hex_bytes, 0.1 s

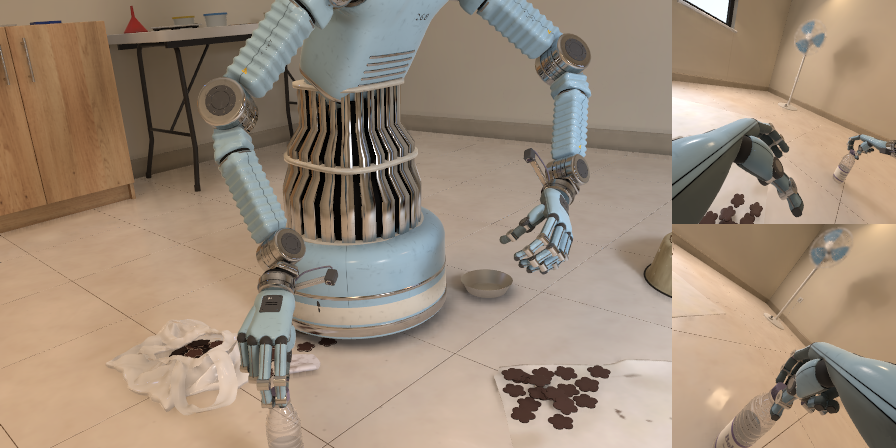R -129 546 808, -1 99 -13, -10 -13 -99, 36, tips 16 63 128, 25 116 127, 7 116 127, -9 63 70, -21 61 61. L 311 440 1073, -83 56 -2, -4 -3 100, 82, tips 16 -40 127, 25 -138 127, 7 -139 127, -11 -139 122, -28 -142 106. Camera 739, -2 32 95, 100 7 0

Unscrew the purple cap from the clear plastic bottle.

800800800800800800A118007E87FE8088107FD8028107FD8008008008008008008008008008008008003EF800800800800800800800800800800800800800800800
